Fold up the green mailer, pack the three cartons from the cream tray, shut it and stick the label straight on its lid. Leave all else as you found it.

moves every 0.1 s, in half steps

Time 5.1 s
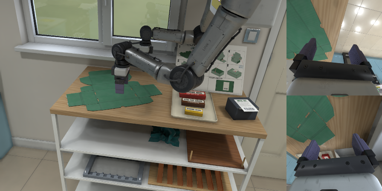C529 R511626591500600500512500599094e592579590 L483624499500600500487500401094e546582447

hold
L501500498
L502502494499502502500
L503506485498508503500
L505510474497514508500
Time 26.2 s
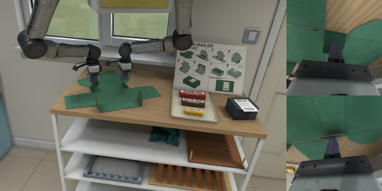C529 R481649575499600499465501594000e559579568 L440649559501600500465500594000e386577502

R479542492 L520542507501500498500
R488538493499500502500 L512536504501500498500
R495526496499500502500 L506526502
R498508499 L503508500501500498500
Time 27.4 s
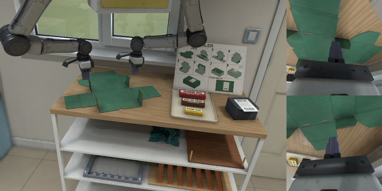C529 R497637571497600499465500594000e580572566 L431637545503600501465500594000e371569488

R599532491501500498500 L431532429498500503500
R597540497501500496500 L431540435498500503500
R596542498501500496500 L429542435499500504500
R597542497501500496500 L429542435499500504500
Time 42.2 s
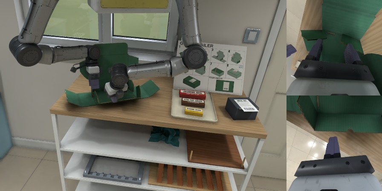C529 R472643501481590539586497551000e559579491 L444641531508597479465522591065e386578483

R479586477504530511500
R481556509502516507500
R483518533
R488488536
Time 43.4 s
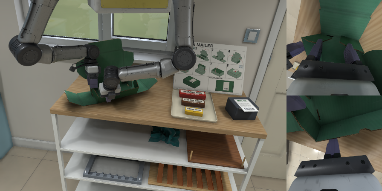C529 R465647512484590542593499537000e550582493 L442641534505598482464519592063e385578483

L521520475518498503500
L522524474519498504497
R498502503 L507524488520498507495
R500500503502500501500 L507522490510498503500
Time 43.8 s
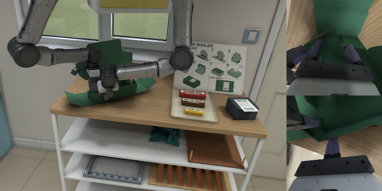C529 R462646516483589543593500538000e548582495 L444643532500600500463500593063e386578478

L504516488500500500500
hold
hold
hold
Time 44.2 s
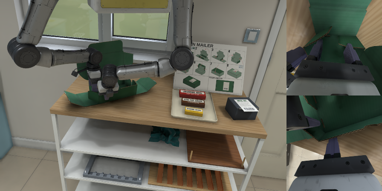C529 R462646516482588543593500537000e548582495 L444643532499600503463497593062e386578477

hold
L502508491482500491500
L499504494469500487500
L498502499465500487500
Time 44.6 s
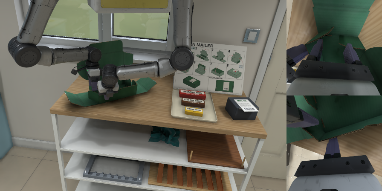C529 R462646516482588543593500537000e548582495 L444642532504600491463509592061e386578479

R499500502 L497502500467498488500
R492500507 L497506500479498492500
R486500512
R484500515
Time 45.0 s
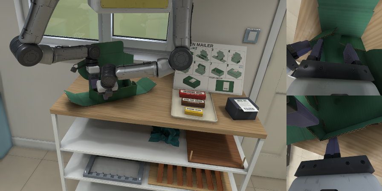C529 R460646517482589543593500537000e547583495 L444641533508598481463520591061e386578483

R487500515 L496512495
R492500511
hold
hold
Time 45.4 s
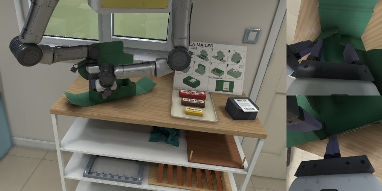C529 R459646518482589543593500537000e546583496 L444641533508598481463520591061e386578483

R503500492
R508500486
R507500488
hold
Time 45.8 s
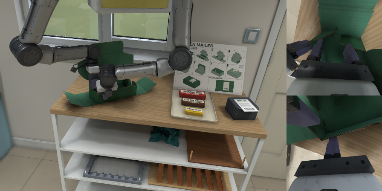C529 R460646516482588543593500537000e547582495 L444641533508598481463520591060e386578483

hold
R496502509 L498512496497500500500
R490502517 L499514494503500502500
L499518494511500506500
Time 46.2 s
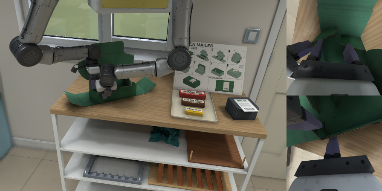C529 R459646518482588543593500537000e546583495 L444642533506599485463516592061e386578483

L498520493515500506500
L498522493517500507500
L498522496515498506500
L498518496508498503500
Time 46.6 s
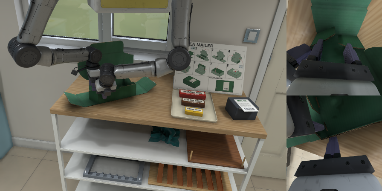C529 R459646518482588543593500537000e545583496 L444643533501600499463501593061e386578479

hold
hold
hold
R542492484500500500530e541494495
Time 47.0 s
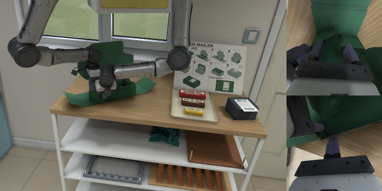C529 R459646518482588543593500537000e545583496 L444643533501600498463502593060e386578478

R584486467e584484487
R609486473494498495500e600480492
R604486500488496493500e597480510
R599490531480494490500e589486531
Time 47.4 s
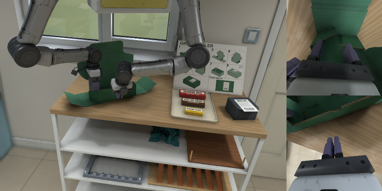C529 R481643515484592537592500539010e565579495 L444643533501600498463502593060e386578478

R595494550475492487500e580490549
R589494561474492488500e572492561
R589492561472492487500e570488567 L500518497502500501507
R589492561473492485500e565484570 L500516497
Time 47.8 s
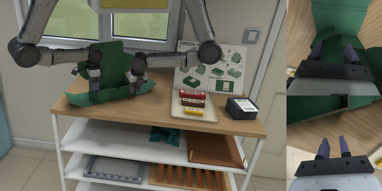C529 R501641529492598517589500545030e582577508 L444643533501600498463502593060e386578478

R591494559475492487500e562480571 L500514497
R589498561477494488500e561476572
R590502564478494489500e558470570
R587510564e556464559
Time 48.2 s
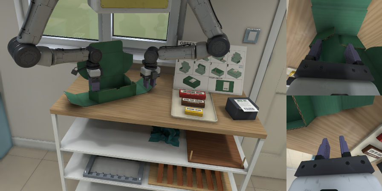C529 R520641543500600501587500550030e595571523 L444642533500600499462501593067e386578478

R586520566 L500516497500500500500
R584524564498500499500
R581522569
R567526577
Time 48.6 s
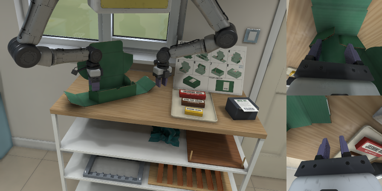C529 R538646558500600499587500550030e606563534 L444642533500600498462502593067e386578478

R547528584
R508528590
R473526594
R450526592
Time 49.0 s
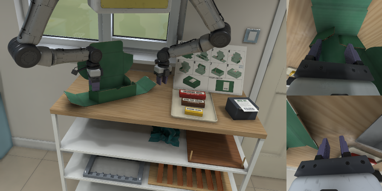C529 R537652578500600500587500550030e602565544 L444642533500600498463502593067e386578478

R445522581499500502500
R449514539494500511500
R458502499491500518500
R471490481489500522500
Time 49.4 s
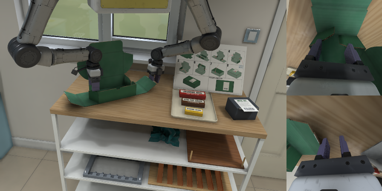C529 R527654584491599495586511549030e593571549 L444642533500600498463502593067e386578478

R479476485489500522500
R474466481487500521500
R467462478485500524540
R462464477485500527540
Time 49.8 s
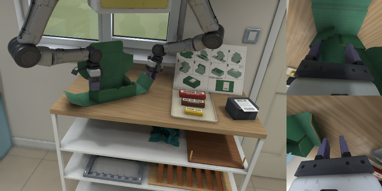C529 R520647581474595485583530547030e596569549 L444642533500600498463502593067e386578478

R462466477485500527540
R462468477485500527540
R465472479485500524540
R478484486492500514540
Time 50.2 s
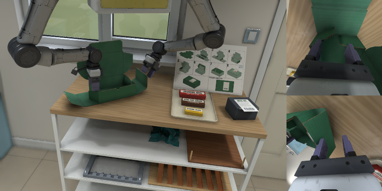C529 R513640576457587475575549543049e597568549 L444642532500600498463502593067e386578478

hold
R500500497
hold
hold
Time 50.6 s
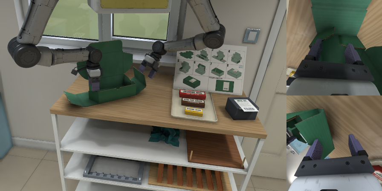C529 R512640576457587475575550543076e597568549 L444642533500600499463501593067e386578478

hold
R479496487493500510500
R459494475487500521500
R448502469487500525500
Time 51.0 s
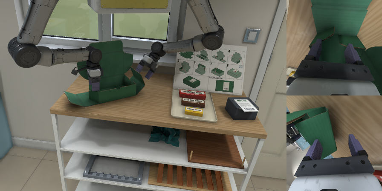C529 R507639573448580470570560540076e595569548 L444642533500600498463502593067e386578478

R448510469488500523484
R448518469492500514500
R456520472
R459514475
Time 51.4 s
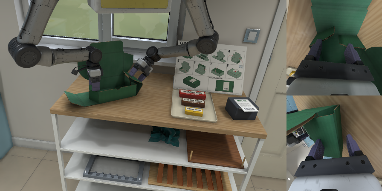C529 R496642567441574467564567537061e589575545 L444642533500600498463502593067e386578478

R461504476
R459496475503500492500
R462494477509498484500
R473500483513498475500
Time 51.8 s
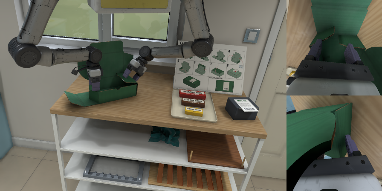C529 R487642562448580470569560540060e583578543 L444642533500600498463502593067e386578478

R487506491517500470495
R496512495518502469500
R500516497519500467493
R501520498519500464500
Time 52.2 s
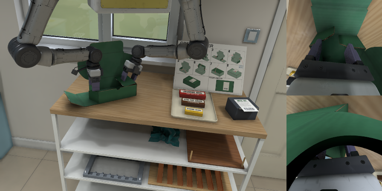C529 R486644561469593482581536547053e576581542 L444642533500600498463502593067e386578478

R501526498519500464496
R501532498521500465500
R503538500518500469495
R506538502515500473500
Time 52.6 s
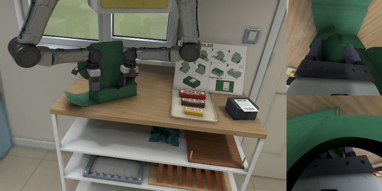C529 R487651561493600496587508549044e567585540 L444642533500600498463502593067e386578478

R504540501510500480493
R508532503506500489494
R507526500502500497485
R512514504500500500500
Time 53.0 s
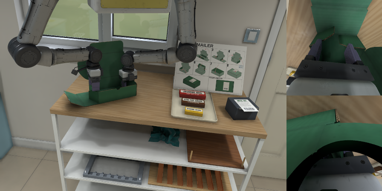C529 R488655562500600500587499550037e563586540 L444642533501600498463502593067e386578478

R518512506499500502463
R523508509
R526506512500500500500
R526508512 L498518499
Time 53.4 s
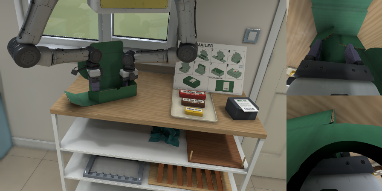C529 R489655563501600500587499550022e564586540 L444642532501600498462502593067e386578478

R521508508
R512506504
hold
hold
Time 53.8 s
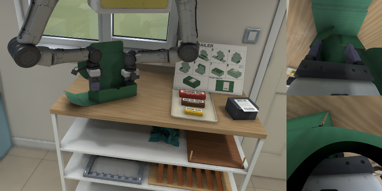C529 R491655564500600500587500550009e566585541 L444642532500600498462502593067e386578478

hold
hold
hold
R506508499501500498506
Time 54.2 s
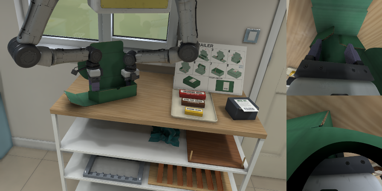C529 R491655564500600500587500550008e566585541 L444642532500600498463502593067e386578478

R506514499501500496500
R507520500503500492500
R507526500506500489500
R507530500506500489506
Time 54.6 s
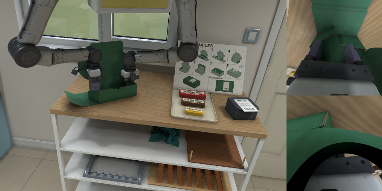C529 R491656564503600502587497550010e565585541 L444642532500600498463502593067e386578478

R507534500506500489506
R507532500506500489506
R507528500503500492506
hold
hold
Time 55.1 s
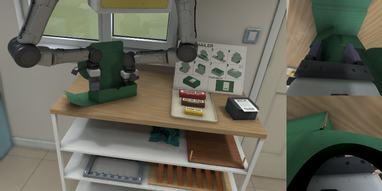C529 R491657564504600503587495550011e564586541 L444642532500600498463502593067e386578478

R506522499499500502490 L498504499
R506518499494500508500 L498490496501498498460
R506518499494500508500 L487482483503488500460
L473478470502478501460
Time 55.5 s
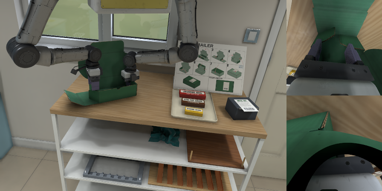C529 R491657564501600500587499550010e565586541 L444641532501600499461501592067e385577476

L462488454502480501500
R507518500500500500500 L458502449502488501460
L468532462500496500460
L487556483500500500460
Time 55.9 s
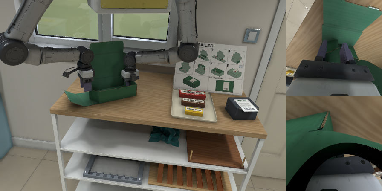C529 R491657564500600500587500550009e565586541 L435641522500600500450500587034e379572467

L515546503500500500467
L535518516
L547504527
L550500530
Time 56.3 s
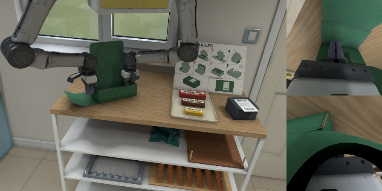C529 R491657564500600500587500550009e565586541 L441647525500600500450500587000e385576470

L551500528
L549500524
L547500517
L534500511
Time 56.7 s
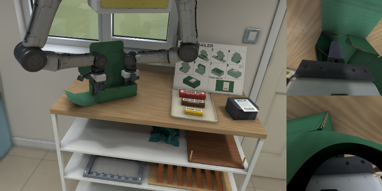C529 R491657564500600500587500550009e565586541 L451647530500600500450500587000e394581475

L495498496
L452496484500500500530
L424486471500496500500
L421476466500488500500
